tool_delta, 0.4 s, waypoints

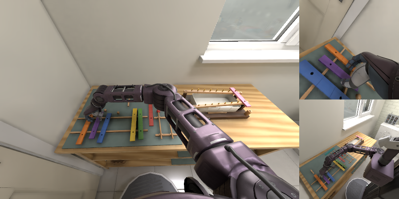R -295 478 292, 1 100 0, -100 0 -4, 33, tips 13 17 105, 20 63 105, 5 62 105, -9 34 55, -18 33 49. Base. Head -13 47. Camera 549, 0 73 68, 100 0 0

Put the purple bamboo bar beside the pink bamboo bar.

R500498499500500500500t500500500i500500500m501500500r500500500l500500500 B502510500
